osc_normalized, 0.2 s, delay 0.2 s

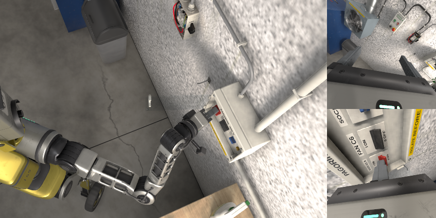R 362 -636 1308, 82 -46 -34, -25 24 -94, 0. L 272 275 1340, 85 -43 -30, -32 -88 35, 110. Camera -68 -556 2374, 33 8 -94, 37 -93 5

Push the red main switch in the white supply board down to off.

[-0.101, 0.098, 0.041, 0.000, 0.000, 0.000, 1.00, 0.000, 0.000, 0.000, 0.000, 0.000, 0.000, -1.00]
